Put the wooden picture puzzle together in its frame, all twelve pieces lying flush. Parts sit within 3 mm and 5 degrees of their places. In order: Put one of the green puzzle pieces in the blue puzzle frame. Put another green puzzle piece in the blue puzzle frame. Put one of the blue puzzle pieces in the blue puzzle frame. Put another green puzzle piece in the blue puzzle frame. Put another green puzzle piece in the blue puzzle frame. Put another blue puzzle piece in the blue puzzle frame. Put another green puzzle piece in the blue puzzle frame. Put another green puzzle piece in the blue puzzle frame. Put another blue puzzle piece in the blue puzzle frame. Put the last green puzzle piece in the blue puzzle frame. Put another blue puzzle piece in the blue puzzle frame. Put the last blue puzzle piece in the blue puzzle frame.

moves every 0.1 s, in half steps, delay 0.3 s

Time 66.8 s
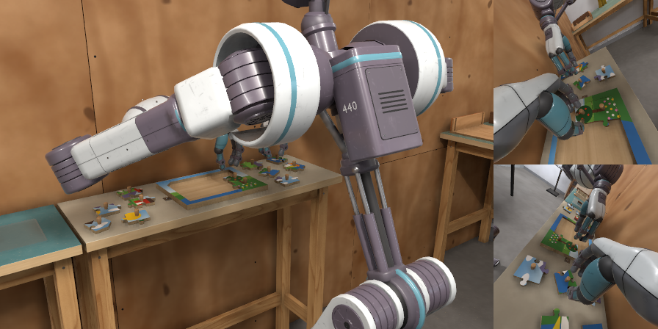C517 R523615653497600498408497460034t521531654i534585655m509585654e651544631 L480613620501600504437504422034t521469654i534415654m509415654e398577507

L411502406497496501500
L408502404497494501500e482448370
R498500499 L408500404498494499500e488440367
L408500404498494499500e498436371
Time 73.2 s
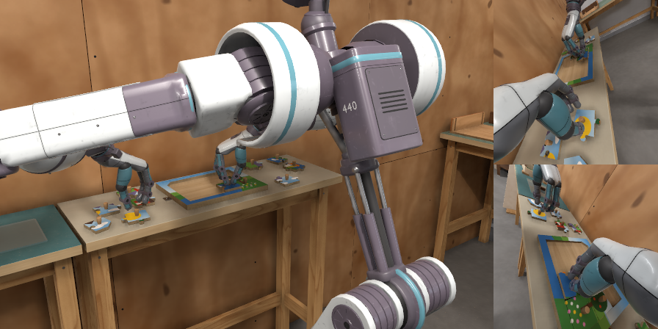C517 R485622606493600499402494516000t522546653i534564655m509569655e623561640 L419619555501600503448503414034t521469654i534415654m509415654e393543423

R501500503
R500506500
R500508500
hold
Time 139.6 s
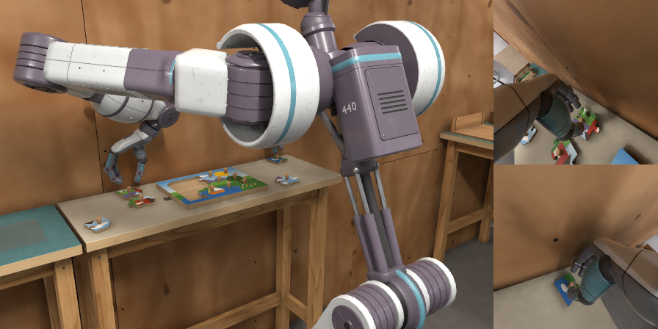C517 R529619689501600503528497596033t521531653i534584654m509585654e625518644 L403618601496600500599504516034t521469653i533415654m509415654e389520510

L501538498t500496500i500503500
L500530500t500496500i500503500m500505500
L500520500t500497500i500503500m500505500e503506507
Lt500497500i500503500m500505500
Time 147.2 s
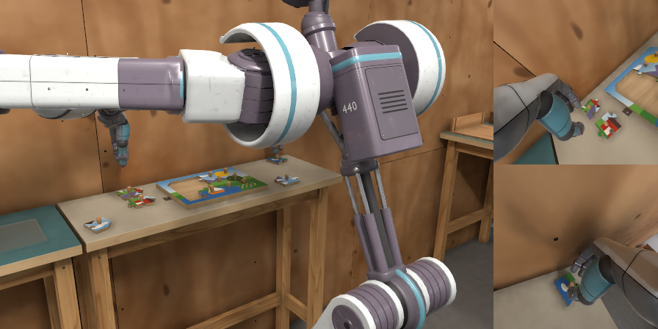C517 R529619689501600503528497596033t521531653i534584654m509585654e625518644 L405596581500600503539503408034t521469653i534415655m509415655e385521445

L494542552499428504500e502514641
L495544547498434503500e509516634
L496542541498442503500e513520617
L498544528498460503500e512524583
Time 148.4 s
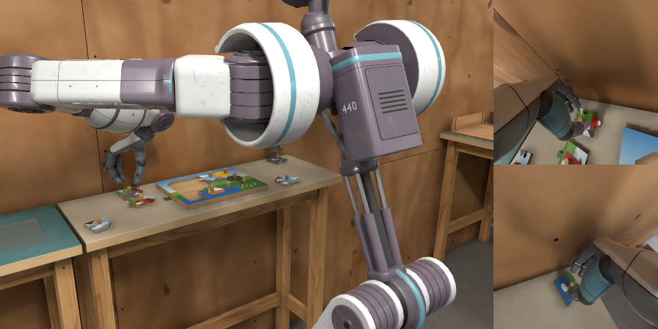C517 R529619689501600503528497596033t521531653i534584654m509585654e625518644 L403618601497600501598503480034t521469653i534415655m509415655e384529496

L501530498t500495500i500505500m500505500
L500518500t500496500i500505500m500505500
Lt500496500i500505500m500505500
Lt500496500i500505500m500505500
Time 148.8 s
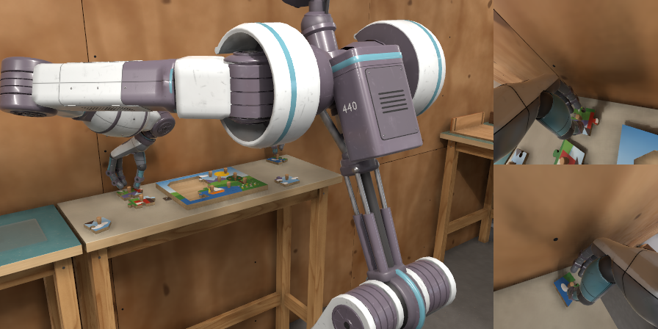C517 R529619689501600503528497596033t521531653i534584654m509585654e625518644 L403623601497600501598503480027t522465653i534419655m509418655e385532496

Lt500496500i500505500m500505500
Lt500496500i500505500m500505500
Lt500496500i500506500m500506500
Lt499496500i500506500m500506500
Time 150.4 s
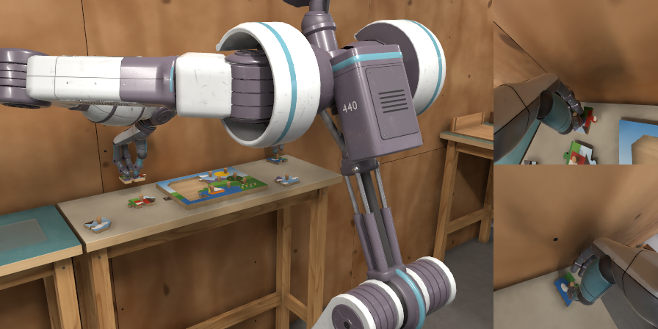C517 R529619689501600503528497596033t521531653i534584654m509585654e625518644 L407611601497600501592504461002t522455653i533433655m509433654e383526490

L546500507502576497500e498490460
L546500507501576496500
L546500507501574496500
L543500507502574497500e502476497
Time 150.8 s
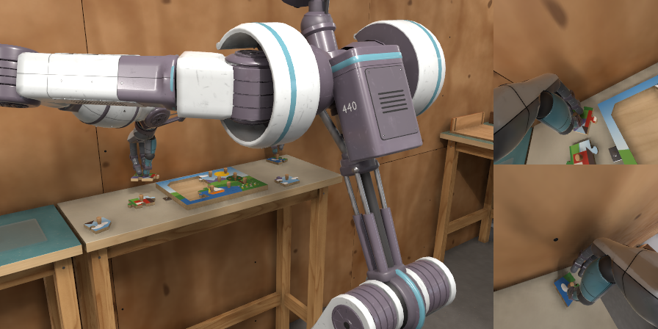C517 R529619689501600503528497596033t521531653i534584654m509585654e625518644 L417611603497600502558504418002t522455653i534433655m509433654e382523481

L543502507502572497500e504462512
L538498509501562496500e507450526
L532500507499554497500e508454534
L527500506501550498500e508470534
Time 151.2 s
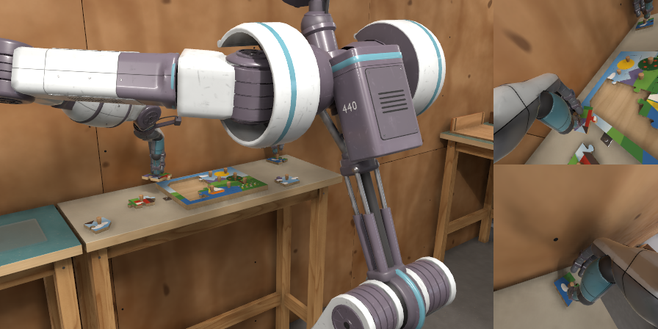C517 R529619689501600503528497596033t521531653i534584654m509585654e625518644 L427612604499600503506503400001t522455653i534433654m509433654e382519478

L527502506499548497500e502510526
L529498507499548497500e495548511
L530502506499550497500e493574510
R500500500 L534502506499556497500e497580519
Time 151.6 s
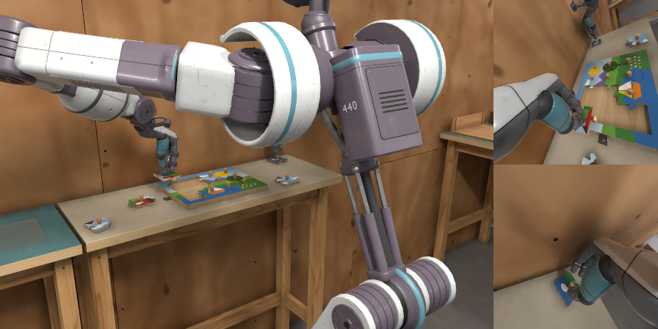C517 R529620689501600503528497596033t521531653i534584654m509585654e625518644 L434612605500600503464503407001t522455653i534433654m509433654e384511484

L540500508499566497500
L547502510498572499500
L548502511498574499500e516536576
L548500511498574499500e521526584
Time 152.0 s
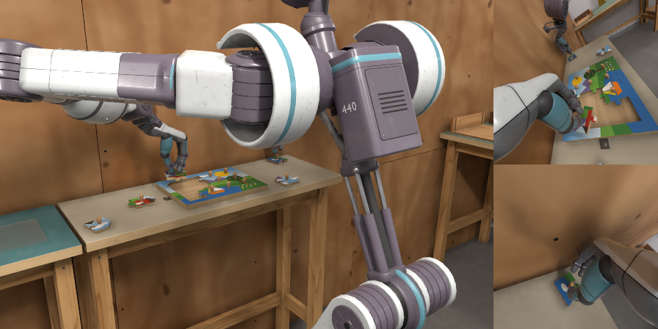C517 R529619689501600503528497596033t521531653i534584654m509585654e625518644 L441611606502600503432503426001t522455653i534433654m509433654e383523487

L547500510498576499500e527520593
L546504507498574499500e530518595
L545502509498572499500e536512594
L536512507497556501500
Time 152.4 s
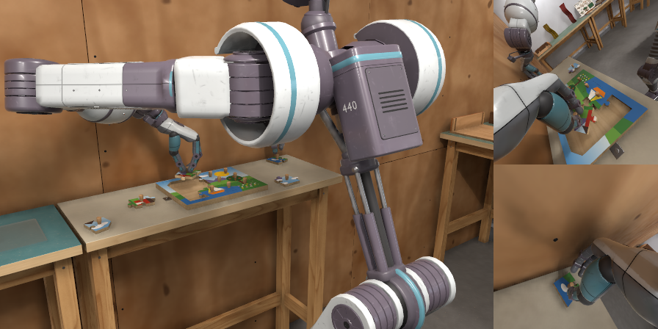C517 R529619689501600503528497596033t521531653i534584654m509585654e625518644 L451611608503600502404503472001t522455653i534433654m509433654e386532502

L523522506499534502500
L509524501499516502500
hold
L500500500499500502500
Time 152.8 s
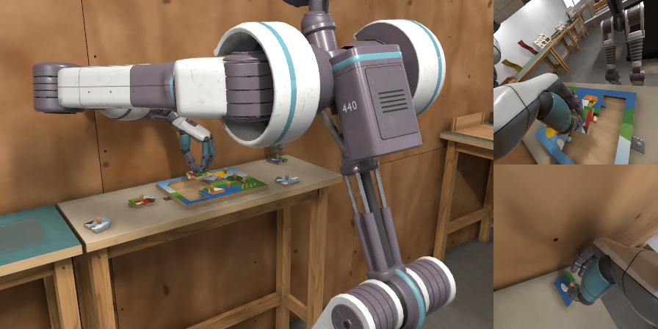C517 R529619689501600503528497596033t521531653i534584654m509585654e625518644 L460612610504600500402504521001t522455653i534433654m509433654e392535519

hold
hold
hold
hold
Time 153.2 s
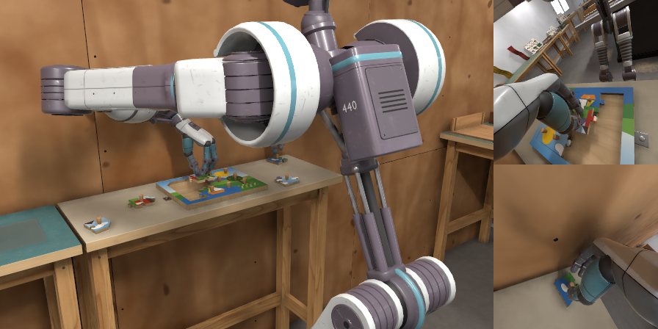C517 R529619689501600503528497596033t521531653i534584654m509585654e625518644 L461615610503600499404503528001t522455653i534433654m509433654e394537522

hold
L498512499498504499500
L498522499497508498500
L498526499
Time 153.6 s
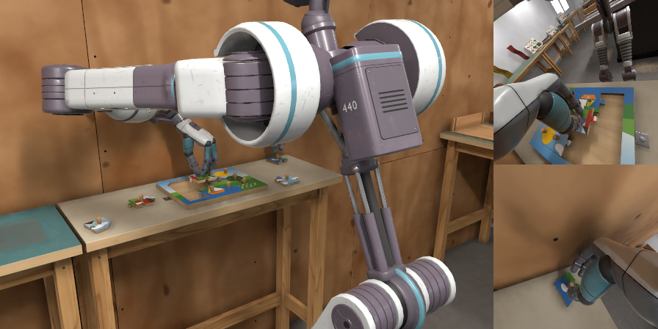C517 R529619689501600503528497596033t521531653i534584654m509585654e625518644 L461615610503600499404503528001t522455653i534433654m509433654e394537523

L500520500
L500514500e501500503
L500510500
hold
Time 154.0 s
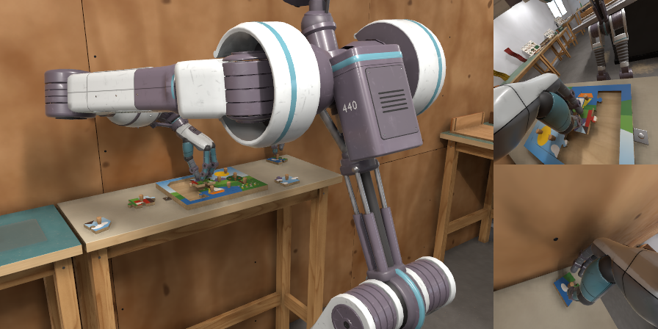C517 R529619689501600503528497596033t521531653i534584654m509585654e625518644 L460619609504600497405505531001t522455653i534433654m509433654e395539524

L500502500
L500502500
hold
hold
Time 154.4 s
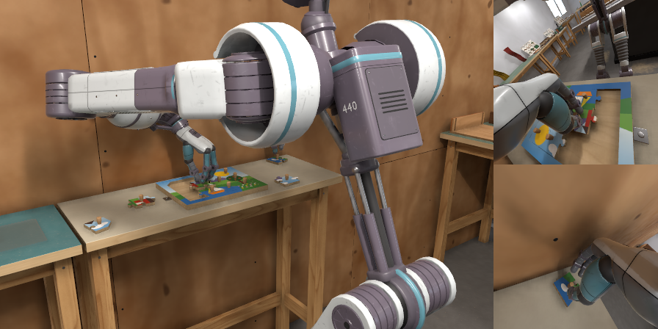C517 R529619689501600503528497596033t521531653i534584654m509585654e625518644 L461621609504600497405505531001t522455653i534433654m509433654e395540524

L499502502
L498502499
hold
hold
L501502498
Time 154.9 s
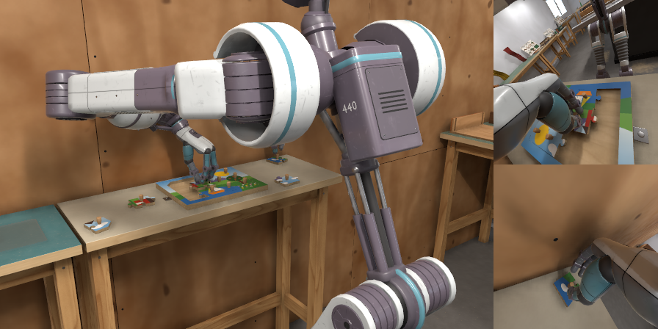C517 R529619689501600503528497596033t521531653i534584654m509585654e625518644 L460621610504600498405504531001t522455653i534433654m509433654e395540525

L502504501
L500506500
L500504500
hold
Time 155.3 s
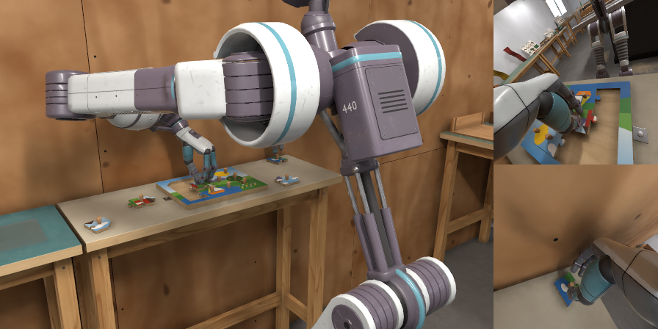C517 R529619689501600503528497596033t521531653i534584654m509585654e625518644 L460622609504600498405504531001t522455653i534433654m509433654e395540524

hold
L502504501500502500500
L502506501
L501508503
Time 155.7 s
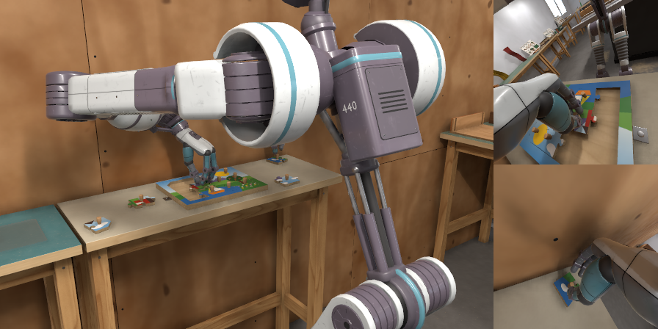C517 R529619689501600503528497596033t521531653i534584654m509585654e625518644 L461622609504600497405505531001t522455653i534433654m509433654e395541524

L501508503500502500500
hold
hold
R501516498t500501500i500499500m500499500 Lt500496499i499502500
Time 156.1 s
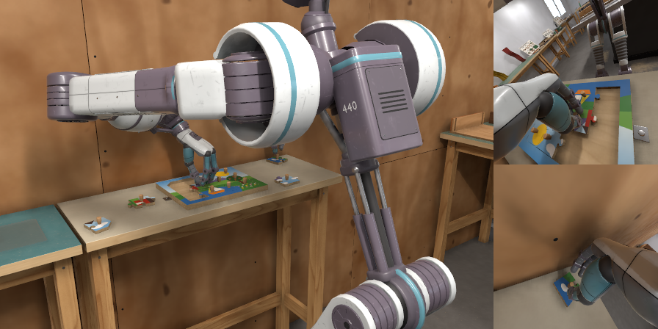C517 R529619689501600503528497596033t521531653i534584654m509585654e625518644 L461623610504600497405505532001t522454653i534433654m509433654e396541525

R502530497501500498500t500505500i500496500m500495500 Lt500501499i500497500m500497500
R502536497 Lt500509500i501490501m500489501
R500530500t500504500i500496500m500495500 Lt500514501i501485501m500488500
R500518500t500504500i500496500m500495500 Lt500515501i499485500m500486500
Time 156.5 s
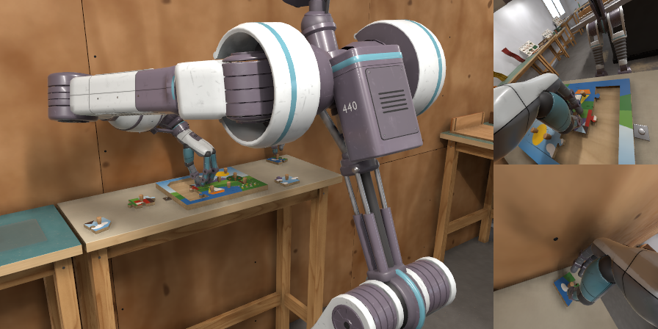C517 R529620689501600503528497596033t521531653i534584654m509585654e625519644 L461624610504600497406504533001t522454653i534433654m509433654e396542525

R500506500i500496500m500495500 L500502500t499514501
Rt500504500i500496500m500495500 L500498500t499511501i499496500
Rt500504500i500496500m500495500 L500490500
Rt500504500i500496500m500495500 L500474500t500503500
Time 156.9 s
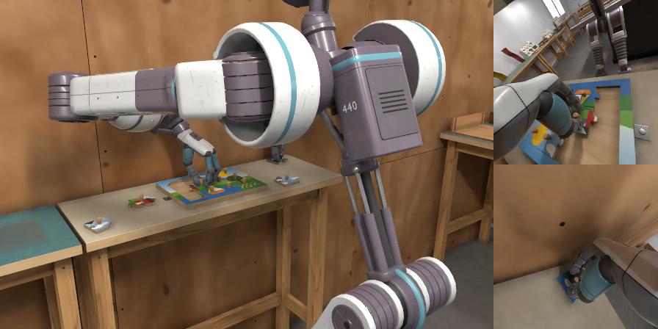C517 R530626688501600503528496596022t521536653i534579654m509579654e623522644 L461624610504600497406504533024t522463653i534419655m509420654e396541525

Rt500505500i500496500m500495500 L498460499t500497500e494476494
Rt500505500i500495500m500495500 L491456496500496500500t500496500e490470486
Rt500506500i500495500m500495500 L479458488500492500500t500496500e485474473
Rt500506500i500495500m501500500 L449476468500480500500e470486437
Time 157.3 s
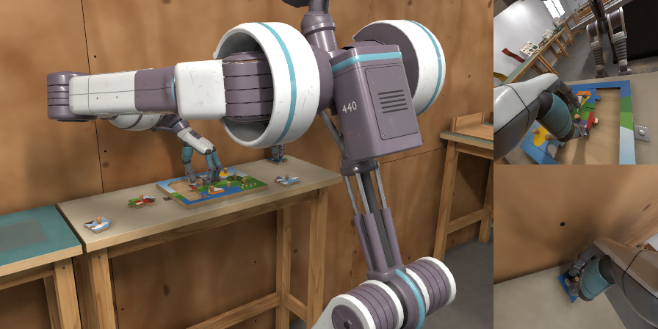C517 R530626688501600503528496596012t521540653i534574654m509572654e623522644 L461621610504600497406505533039t521474653i533415655m509415654e396541525

R500498500t500506500i500495500 L417490451500470500500e459490403
R498474499t500504499i499499500m500498499 L399500439501464498500e458494383
R495446497500498500500t500505498i499499499m499494498 L395500437501462498500e465494377
R484432477500492500500 L395500434500460500500e472494377
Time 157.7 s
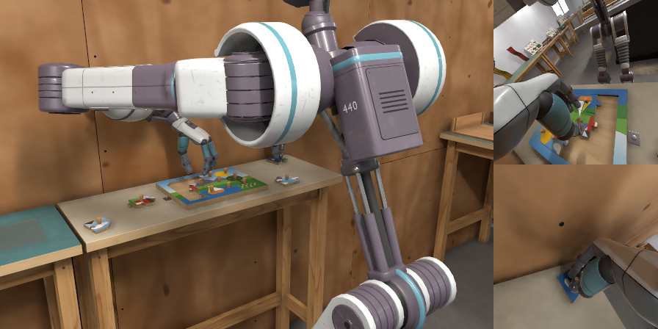C517 R530626688501600503528497596003t522544654i534568655m509568655e624522644 L456613607503600498403504526034t521469653i533415655m509415654e392535518

R470442451500482500500t500507498i499496499m500494498e502470497 L397502435499462502500e480494380
R449466422500470500500m500495499e490478501 L407504442499466502500e487496395
R432486404500462500500m500496499e475488505 L419508452500470500500e493498413
R426504392498458499500e464496510 L448528470500480500500e497506447
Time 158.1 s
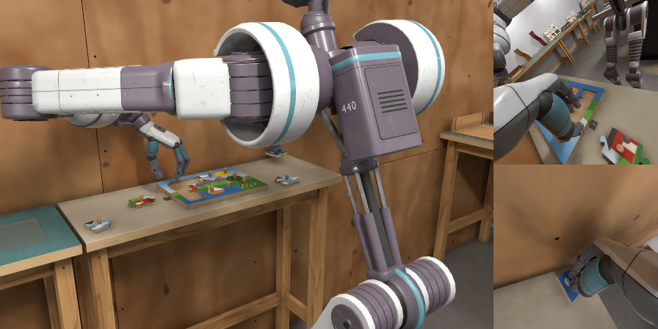C517 R529619688501600504526496596001t522546654i534568655m509567655e626518643 L436613595504600500400504502034t521469653i533415655m509415654e384534492

R423502393498456499500e459494511 L476536489
R426504392498456499500e449496511 L496528499
R427502393499458502500e447494510
R427502390497458501500e440500510
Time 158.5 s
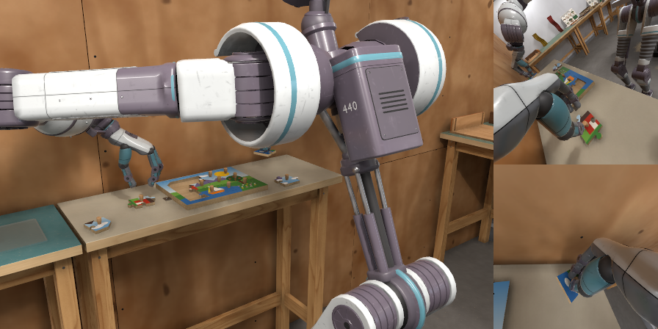C517 R515612667500600504500496600001t522545654i534567655m509566655e621514644 L417615583504600501403504477034t521469653i533415655m509415654e382534474

R425498389497456501500e434496509
R425502389499456502500e430498508
R424500391499458502500e425498507
R424500391497458501500e422500505
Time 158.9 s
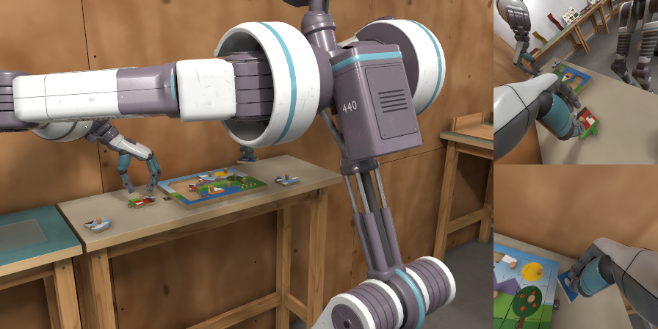C517 R499613645499600504469496595001t522546654i534567655m509566655e609513647 L416618583504600501403504476034t521469653i533415655m509415654e382534474

R426502392497456501500e413496500
R426500392499456502500e413496497 L500498500
R427502390499458502500e408500493
R425500394499458502500e409500489
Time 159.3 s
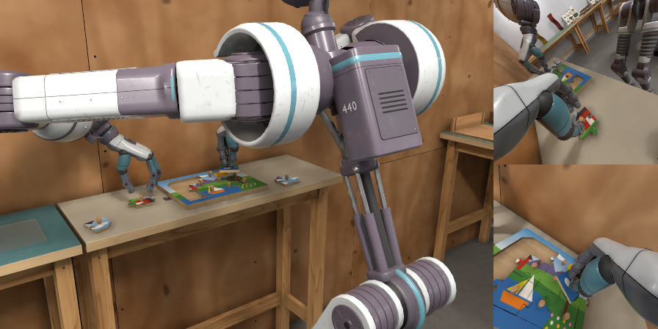C517 R483613621499600503440497580001t522546654i534567655m509566655e592513648 L416619583504600500403504476034t521469653i533415655m509415654e382535474

R429502401497460501500e415504486
R449512429497470501500e437510489
R472524459499484502500e462520496
R488518485499494502500
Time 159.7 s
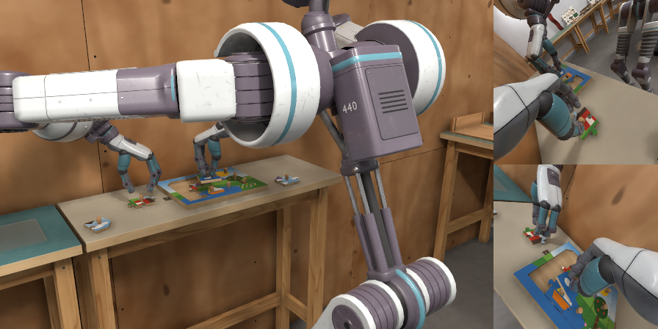C517 R467613598498600503418497558001t522546654i534567655m509566655e572512647 L416619583504600500403504476034t521469653i533415655m509415654e382535474

hold
hold
R501500498499500502500
hold
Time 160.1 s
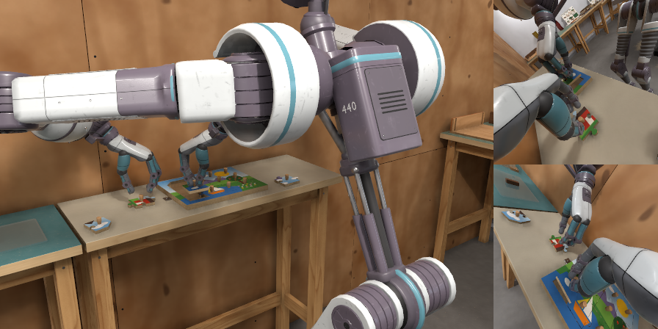C517 R459616588498600502411497545001t522546654i534567655m509566655e562514645 L416619583504600500403504476034t521469653i533415655m509415654e382535474

hold
hold
R498510503499490502500
R497522505499482504500
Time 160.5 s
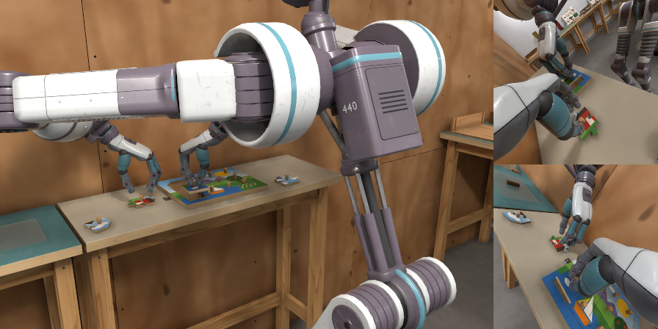C517 R459616587497600502411496545001t522546654i534567655m509566655e562515646 L416619583504600501403504476034t521469653i533415655m509415654e382535474

R498524506
R501518503
R500512500
R498510499500498500500
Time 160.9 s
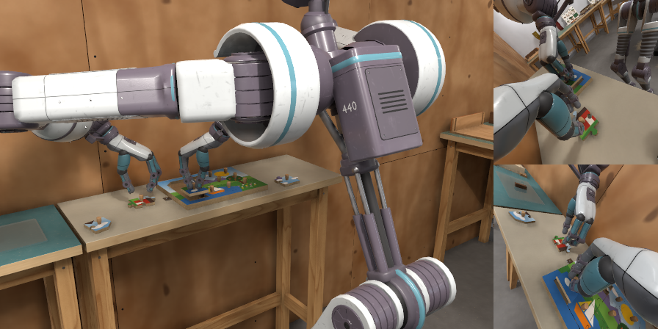C517 R458619588495600501408495538001t522546654i534567655m509566655e564516646 L416619583504600501403504476034t521469653i533415655m509415654e382535474

Re497500498
R500502500
R500502500
R500504500
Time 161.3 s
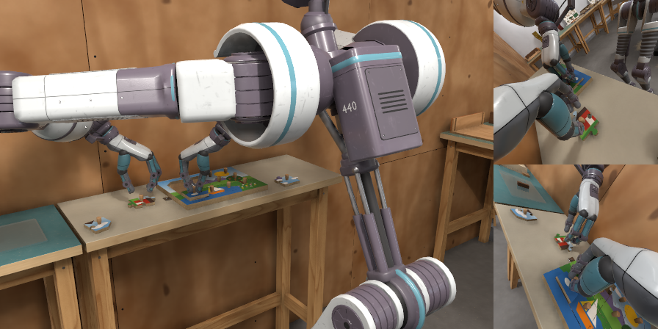C517 R458622588495600501407495537001t522546654i534567655m509566655e565519647 L416619583504600501403504476034t521469653i533415655m509415654e382535474

hold
hold
R501500498
R501502498
hold
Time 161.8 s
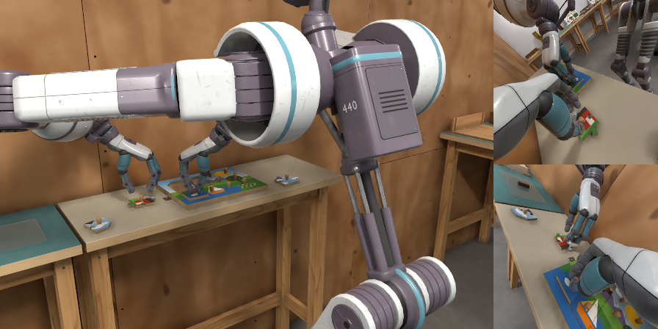C517 R458622588495600501407495537001t522546654i534567655m509566655e565519646 L416619583504600501403504476034t521469653i533415655m509415654e382535474

R502502501t500506499i500498499
R500504500
R500506500t500506498
hold
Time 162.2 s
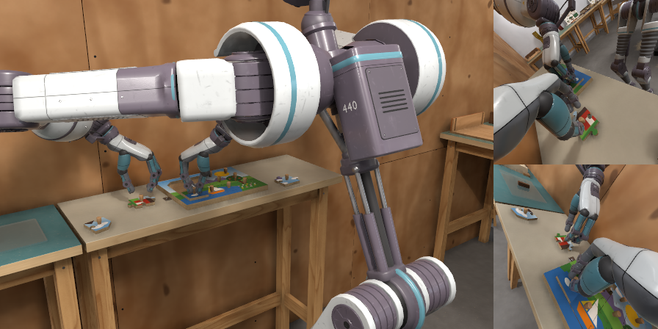C517 R458622588495600501407495537001t522546654i534567655m509566655e565519646 L416619583504600501403504476034t521469653i533415655m509415654e382535474

R500502500
hold
hold
R500504500
